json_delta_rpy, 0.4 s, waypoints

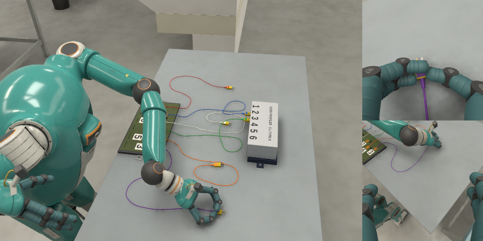R 186 -404 268, 63 43 -64, 54 -84 -3, 126, tips 0 -75 146, 12 74 147, -12 74 147. L 568 -255 9, 79 -17 -59, -39 -88 -26, 3, tips 0 13 129, 12 -1 127, -12 -15 131. Base. Camera 508 -937 923, -4 78 -63, 100 1 -5

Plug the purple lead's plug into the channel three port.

{"right": {"position": {"x": 0.3, "y": 0.0, "z": 0.0}}, "left": {"position": {"x": 0.6, "y": 0.6, "z": 4.6}, "rotation": {"roll": 0.2, "pitch": 0.0, "yaw": 0.0}, "grip": 0.00, "thumb": {"thumb_x": 0.0, "thumb_y": -14.9, "thumb_z": -9.5}, "index": {"index_x": 0.0, "index_y": 5.3, "index_z": -3.0}, "middle": {"middle_x": 0.0, "middle_y": 17.7, "middle_z": -8.8}}, "base": {"forward": 0.0, "left": 0.1, "turn_left": 0.0}}
